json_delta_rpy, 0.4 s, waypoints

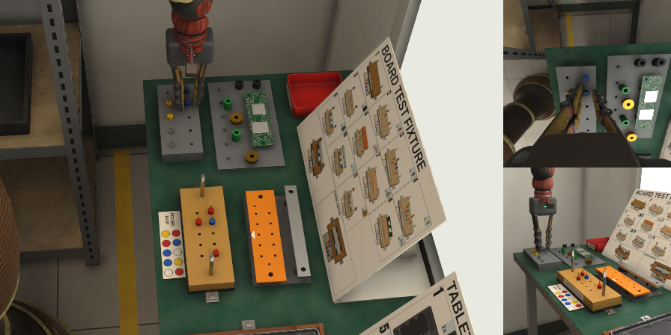R 636 8 50, -1 0 -100, 86 -51 -1, 22. Camera -51 -949 1386, 41 44 -80, 79 -61 7

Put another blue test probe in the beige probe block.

{"arm": {"position": {"x": -0.2, "y": -0.2, "z": -2.5}, "rotation": {"roll": 0.0, "pitch": -0.1, "yaw": -0.2}}}
